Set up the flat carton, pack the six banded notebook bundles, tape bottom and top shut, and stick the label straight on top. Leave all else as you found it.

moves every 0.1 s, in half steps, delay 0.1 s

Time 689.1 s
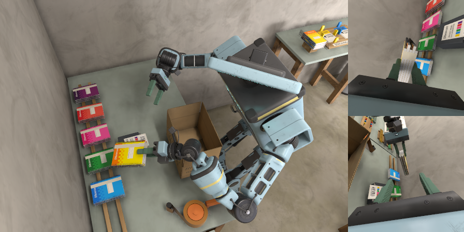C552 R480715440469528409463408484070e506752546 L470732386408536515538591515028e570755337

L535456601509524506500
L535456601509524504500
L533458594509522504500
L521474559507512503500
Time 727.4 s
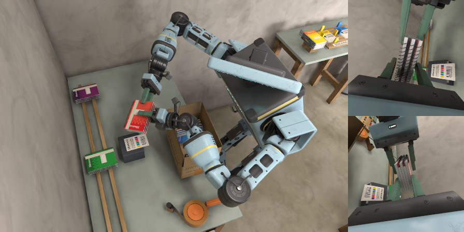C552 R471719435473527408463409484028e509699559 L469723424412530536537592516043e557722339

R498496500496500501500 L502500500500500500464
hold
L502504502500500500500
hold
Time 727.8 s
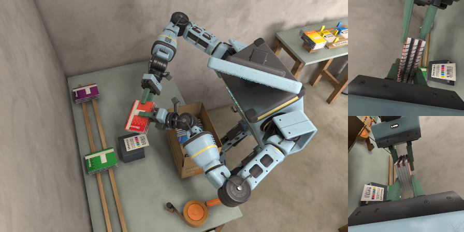C552 R471719435473527408464408484028e509699559 L469723423411530536537592516032e557722339

hold
R498496500498500498538
hold
hold
R500502502
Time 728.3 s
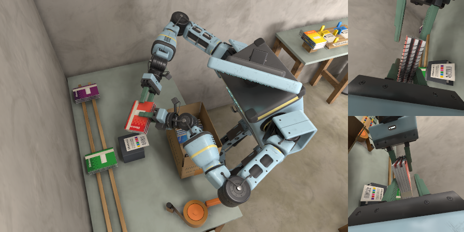C552 R471718435474527407463409484057e509699559 L469723424412530536537591516032e557722339

hold
hold
R508496524
R519484569
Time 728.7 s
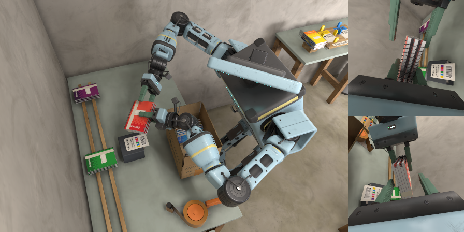C552 R471718435474527407463409484066e510699559 L469723424412530536537591516032e557722339

R504490595502506502500 L516498501491508494500
R466518591503516505500 L544498505477520483500
R434542577507524505500e529518538 L561496502466530477500
R421548572507528505500e522510525 L567498499462532474500
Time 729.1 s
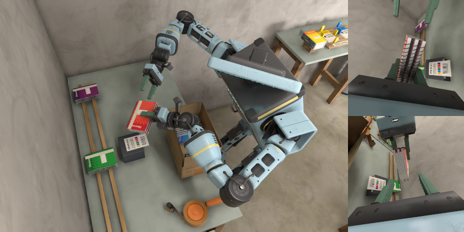C552 R468720454466528410463408486066e519705574 L475723424418541540545589501032e560712337

R421546572507528505500 L567498499463532472500
R422546576507528505500 L569498499463534472500
R421546578507526505500 L569498499463534472500
R424546577507526505500 L570498497462534474500
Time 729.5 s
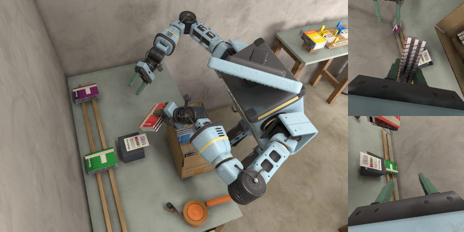C552 R453728468449530419464407488066e522708577 L488723424436564543557577470032e563702336

R424550575507528505500 L570500497462534474500
R427550573507528505500 L570504495463534472500
R429556574507528505500 L570506495461534472500
R431562570507528507500 L571506493461532472500
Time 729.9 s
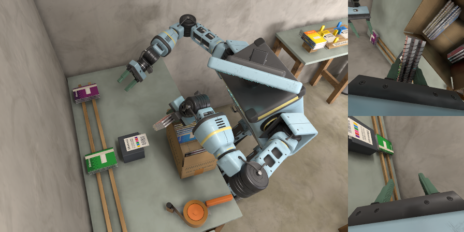C552 R435740486431532435466406491066e523717580 L505723423465588533557548433032e562693341

R434566567507526507500 L571506493462532474500
R434568567507526505500 L571506493463534472500
R436566567507528505500 L571506491461534472500e484470538
R436568569507528507500 L571504491461534472500e484468542
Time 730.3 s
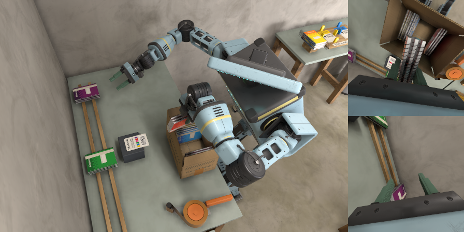C552 R420755501419531451468406493066e521726578 L520725422489599512543516411032e559687348

R438566569507528507500 L554502492469526480500e488478532
R436566567507528507500 L525500497484512489500
R436568567507528505500 L507502497
R436566567507528505500e479544463 L500498498500500500500
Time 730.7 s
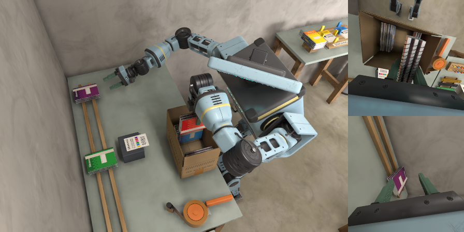C552 R406769516409529470471404494066e518736573 L529725420502600495530495405032e557684353

R453552552505522505500
R479524524
hold
hold
